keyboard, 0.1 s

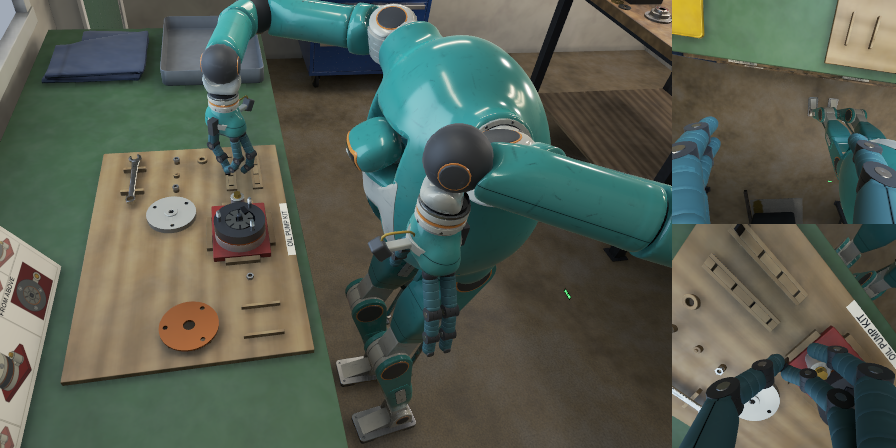R -180 714 905, 0 100 0, 87 0 -50, 9, tips 0 -8 147, 12 31 146, -12 4 145. L 149 557 439, -1 100 -1, -28 0 96, 126, tips 0 75 145, 12 -74 147, -12 -74 147. Base. Camera 822, 5 69 72, 100 -7 0

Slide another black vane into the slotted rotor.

R> d3 r5 s21 x4
